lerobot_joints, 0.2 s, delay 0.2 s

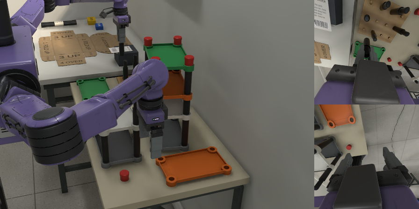R joints 143 74 43 126 70 105 -168, 401 -300 220, 0 0 -100, 0 -100 0, 94. L joints 132 62 38 68 -37 -102 31, 531 547 232, 1 0 -100, 6 -100 0, 17. Torso joints 708. Base. Camera 137 -1114 821, 29 83 -49, 95 -32 1
{"right_j1.pos": 143.5, "right_j2.pos": 74.1, "right_j3.pos": 43.1, "right_j4.pos": 125.8, "right_j5.pos": 70.3, "right_j6.pos": 105.3, "right_j7.pos": -167.6, "right_grip.pos": 100, "left_j1.pos": 132.1, "left_j2.pos": 62.4, "left_j3.pos": 38.3, "left_j4.pos": 67.7, "left_j5.pos": -36.6, "left_j6.pos": -102.3, "left_j7.pos": 31.1, "left_grip.pos": 18, "t1.pos": 707.7, "forward.pos": 0.0, "left.pos": 0.0, "turn_left.pos": 0.0}

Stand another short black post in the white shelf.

{"right_j1.pos": 143.5, "right_j2.pos": 74.1, "right_j3.pos": 43.2, "right_j4.pos": 125.8, "right_j5.pos": 70.3, "right_j6.pos": 105.4, "right_j7.pos": -167.6, "right_grip.pos": 100, "left_j1.pos": 147.6, "left_j2.pos": 69.5, "left_j3.pos": 35.7, "left_j4.pos": 93.0, "left_j5.pos": -37.2, "left_j6.pos": -110.3, "left_j7.pos": 49.0, "left_grip.pos": 0, "t1.pos": 707.3, "forward.pos": 0.0, "left.pos": 0.0, "turn_left.pos": 0.0}
